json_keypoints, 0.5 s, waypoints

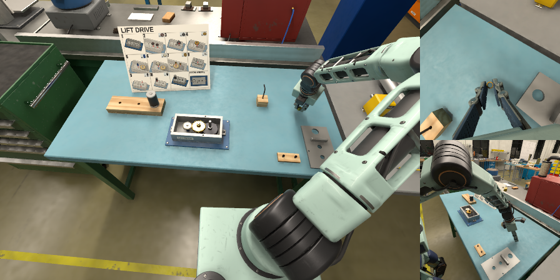R 602 -274 48, 33 -27 -90, -64 -77 0, 17. Base. Camera -10 137 693, 54 2 -84, 3 -100 0
{"arm": {"points": [562.9, -241.4, 156.5, 614.3, -260.1, 48.1, 590.6, -288.4, 48.0]}, "base": [0.0, 0.0, 0.000]}

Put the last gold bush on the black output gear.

{"arm": {"points": [495.6, -82.9, 201.2, 548.5, -87.1, 92.6, 538.4, -114.4, 92.6]}, "base": [0.3, 0.0, 0.000]}
